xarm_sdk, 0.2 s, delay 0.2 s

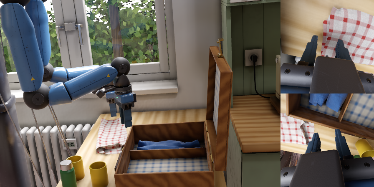R 397 -145 153, -1 0 -100, 28 -96 0, 35. L 347 302 45, 0 0 -100, -8 -100 0, 42. Base. Camera 371 -1479 659, 7 96 -28, 99 -10 -10
right.set_servo_cartesian([397.1, -144.8, 152.6, 180.0, 0.3, 16.2])
right.set_gripper_position(312)
left.set_servo_cartesian([346.9, 302.2, 44.8, 179.9, -0.2, -4.4])
left.set_gripper_position(381)
base.move(0.0, 0.0, 0.0)

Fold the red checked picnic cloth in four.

right.set_servo_cartesian([397.0, -144.8, 152.5, 180.0, 0.3, 16.2])
left.set_servo_cartesian([346.7, 297.9, 20.5, 179.9, -0.2, -4.6])
